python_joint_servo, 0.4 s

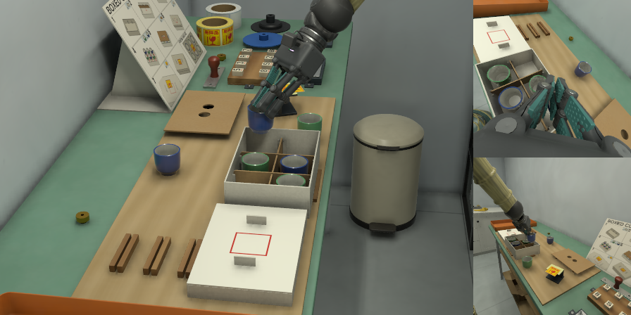R joints 158 12 23 125 70 -14 67, 650 36 959, 36 62 -69, 87 -50 0, 5. Torso joints 443. Base. Camera 75 1362 1614, 39 -79 -47, -91 -42 -3
arm.servo_j([2.766, 0.206, 0.398, 2.186, 1.215, -0.252, 1.177])
arm.gripper.move(0.005)
torso.move(0.443)
base.move(0.000, 0.000, 0.000)

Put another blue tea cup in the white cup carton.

arm.servo_j([2.645, 0.299, 0.463, 2.195, 1.242, -0.144, 1.066])
arm.gripper.move(0.000)
